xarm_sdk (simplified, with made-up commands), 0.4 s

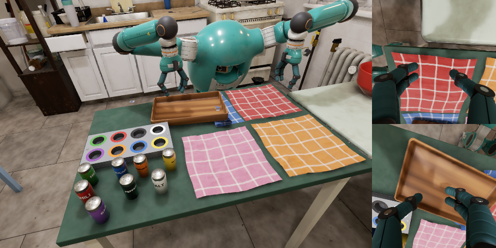R 429 -354 109, -1 0 -100, -31 95 0, 44, tips 0 -32 146, 12 30 146, -12 30 146. L 447 138 78, 1 0 -100, 100 1 1, 61, tips 0 40 145, 12 -39 147, -12 -39 147. Base. Camera 1133 -426 480, -78 12 -61, 20 98 -6
right.set_servo_cartesian([429.2, -354.4, 108.9, -180.0, -0.4, -161.7])
right.set_gripper_position(298)
right.move_thumb(0.0, -31.7, 145.6)
right.move_index(11.5, 29.7, 146.3)
right.move_middle(-11.5, 29.5, 146.3)
left.set_servo_cartesian([446.8, 137.9, 78.4, 179.7, 0.1, 90.6])
left.set_gripper_position(414)
left.move_thumb(0.0, 39.7, 145.2)
left.move_index(11.5, -38.9, 146.5)
left.move_middle(-11.5, -38.9, 146.5)
base.move(0.0, 0.0, 0.0)

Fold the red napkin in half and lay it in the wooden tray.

right.set_servo_cartesian([425.3, -402.8, 95.6, -179.6, -0.4, -174.2])
right.set_gripper_position(300)
right.move_thumb(0.0, -31.4, 145.5)
right.move_middle(-11.5, 29.7, 146.2)
left.set_servo_cartesian([446.8, 137.8, 78.4, 179.7, 0.0, 90.6])
left.set_gripper_position(419)
left.move_thumb(0.0, 40.4, 145.4)
left.move_index(11.5, -39.4, 146.5)
left.move_middle(-11.5, -39.4, 146.5)
base.move(-0.1, 0.2, 0.0)
